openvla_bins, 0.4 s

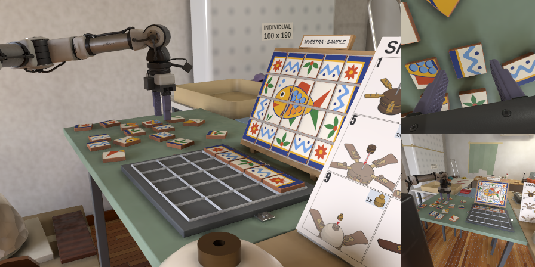R -113 -58 1120, 4 96 27, 47 22 -86, 60. Base. Camera 285, -4 -96 -26

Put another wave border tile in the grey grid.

129 147 133 128 128 128 139 128 128 128
